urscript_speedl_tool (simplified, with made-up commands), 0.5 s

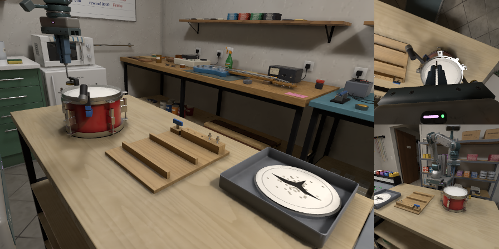R -380 102 754, 1 100 0, -92 1 38, 5. Base. Camera 381, 2 37 93, 100 -6 0

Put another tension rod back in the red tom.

speedl(in_tool([0.011, 0.028, 0.121, 0.00, 0.00, 0.00]), a=5)
rq_move(255)
set_base([0.000, 0.000, 0.000])
